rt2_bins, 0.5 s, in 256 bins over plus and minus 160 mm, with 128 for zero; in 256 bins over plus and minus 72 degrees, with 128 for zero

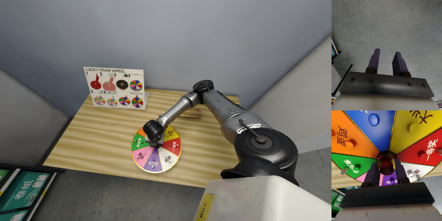R 360 -194 94, 0 0 -100, -91 -42 0, 39. L 360 330 187, 0 0 -100, -86 -51 0, 34. Base. Head -56 57. Camera 199 -58 736, 31 -46 -83, -83 -56 0

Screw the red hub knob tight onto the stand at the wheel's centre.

0 128 128 129 127 128 229 150 128 128 128 128 128 128 163 128 128 128 128 128
